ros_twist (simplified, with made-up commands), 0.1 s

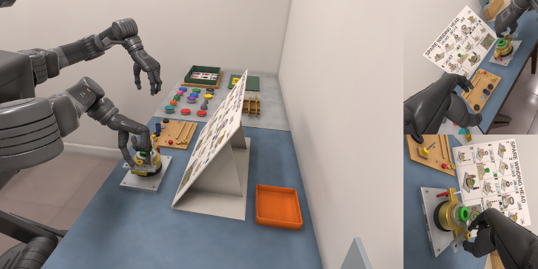R 466 -73 83, 19 -46 -87, 93 36 2, 14, tips 15 26 124, 16 67 125, 7 44 68, -10 40 61, -21 40 54. L 434 274 161, 0 0 -100, -81 58 0, 61, tips 15 -9 124, 24 -85 126, 6 -85 125, -10 -40 66, -21 -40 59. Base. Camera 619 -703 533, 2 87 -50, 100 -1 3

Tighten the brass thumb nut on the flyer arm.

right_twist: {linear: {x: 0.000, y: 0.000, z: 0.000}, angular: {x: 0.00, y: 0.00, z: 0.79}}
right_gripper: {position: 0.013}
right_thumb: {thumb_x: 0.000, thumb_y: 0.000, thumb_z: 0.000}
right_index: {index_x: 0.000, index_y: 0.000, index_z: 0.000}
right_middle: {middle_x: 0.000, middle_y: -0.001, middle_z: 0.019}
right_ring: {ring_x: 0.000, ring_y: 0.000, ring_z: 0.000}
right_little: {little_x: 0.006, little_y: -0.005, little_z: 0.018}
left_twist: {linear: {x: 0.000, y: 0.000, z: 0.000}, angular: {x: 0.00, y: 0.00, z: 0.00}}
left_gripper: {position: 0.061}
left_thumb: {thumb_x: 0.000, thumb_y: 0.000, thumb_z: 0.000}
left_index: {index_x: 0.000, index_y: 0.000, index_z: 0.000}
left_middle: {middle_x: 0.000, middle_y: 0.000, middle_z: 0.000}
left_ring: {ring_x: 0.000, ring_y: 0.000, ring_z: 0.000}
left_little: {little_x: 0.000, little_y: 0.000, little_z: 0.000}
cmd_vel: {linear: {x: 0.000, y: 0.000}, angular: {z: 0.00}}
